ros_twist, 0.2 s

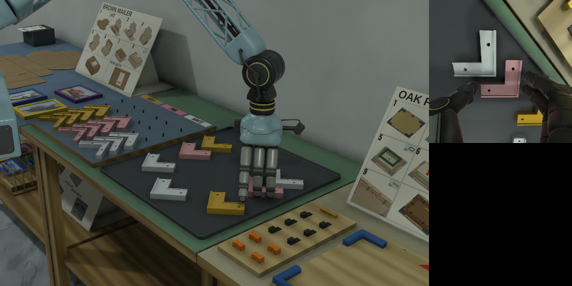R 724 -49 32, -1 -2 -100, -50 -86 2, 89, tips 0 -57 176, 30 55 178, 0 55 178, -30 122 159. Base. Camera 117 -1204 693, 36 85 -40, 92 -39 1

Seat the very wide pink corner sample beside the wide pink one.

twist: {linear: {x: -0.003, y: 0.002, z: -0.022}, angular: {x: 0.00, y: 0.00, z: 0.00}}
gripper: {position: 0.089}
thumb: {thumb_x: 0.000, thumb_y: 0.000, thumb_z: 0.000}
index: {index_x: 0.000, index_y: 0.000, index_z: 0.000}
middle: {middle_x: 0.000, middle_y: 0.000, middle_z: 0.000}
ring: {ring_x: 0.000, ring_y: 0.000, ring_z: 0.000}
cmd_vel: {linear: {x: 0.000, y: 0.000}, angular: {z: 0.00}}
